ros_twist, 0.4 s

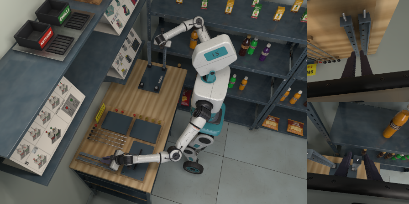R 462 -346 298, 0 -61 -79, -100 -1 1, 40. L 622 628 70, 77 -1 -64, 1 100 0, 14. Base. Camera 97 1101 1727, 17 -52 -83, -95 -30 -1

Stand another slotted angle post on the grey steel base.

right_twist: {linear: {x: 0.001, y: -0.001, z: 0.164}, angular: {x: 0.00, y: 0.00, z: 0.00}}
right_gripper: {position: 0.040}
left_twist: {linear: {x: 0.000, y: 0.000, z: 0.000}, angular: {x: 0.00, y: 0.00, z: 0.00}}
left_gripper: {position: 0.014}
cmd_vel: {linear: {x: 0.000, y: 0.000}, angular: {z: 0.000}}
